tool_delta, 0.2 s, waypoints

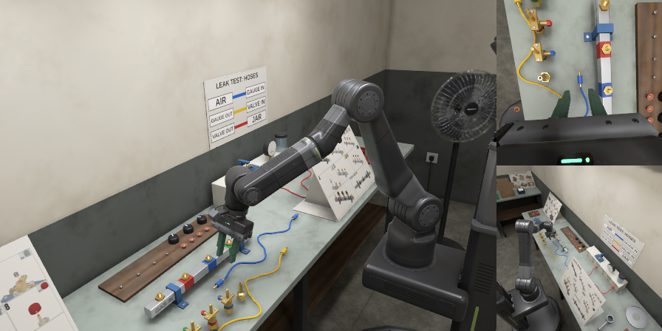R -94 643 904, -24 96 -11, -81 -14 57, 34. Base. Camera 742, -2 38 93, 100 5 0

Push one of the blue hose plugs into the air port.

R499500513500500500495
